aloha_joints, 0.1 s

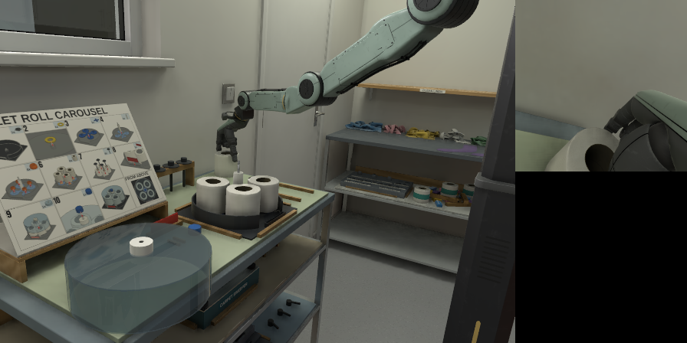R joints 17 51 33 -3 -48 5, 848 -230 967, 0 0 -100, 93 -36 0, 76, tips 19 -9 149, 19 120 150, 8 52 89, -14 48 79. Torso joints 773. Base. Camera -119 988 1342, 53 -80 -27, -82 -56 5
[0.305, 0.899, 0.582, -0.055, -0.836, 0.092, 0.66, 0.019, -0.009, 0.149, 0.019, 0.120, 0.150, 0.008, 0.052, 0.089, -0.014, 0.048, 0.079, 0.773, 0.000, 0.000, 0.000]

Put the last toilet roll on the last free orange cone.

[0.305, 0.898, 0.584, -0.055, -0.838, 0.092, 0.60, 0.019, -0.004, 0.149, 0.019, 0.116, 0.150, 0.008, 0.052, 0.089, -0.014, 0.048, 0.080, 0.773, 0.000, 0.000, 0.000]
